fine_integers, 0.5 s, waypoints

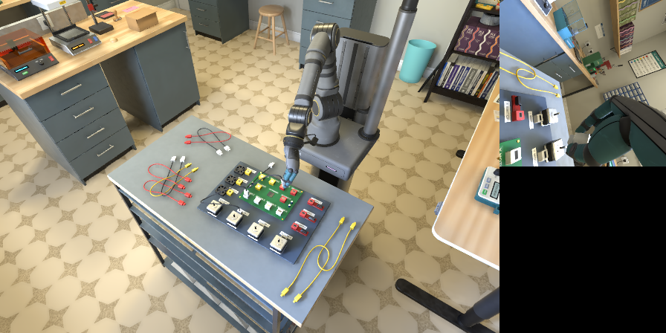R 481 83 1018, 41 -12 -91, 76 60 26, 6, tips 12 26 104, 13 53 105, 6 37 54. Base. Camera 1006 405 1758, -51 -45 -73, -62 78 -5
48068,8319,101789,12424,24096,1129,614,1228,2624,10427,1320,5264,10513,559,3732,5440,0,0,0

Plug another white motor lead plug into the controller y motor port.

47265,8423,103436,17242,22468,3334,0,1306,3232,10262,1389,4551,10369,557,3736,5458,0,0,0
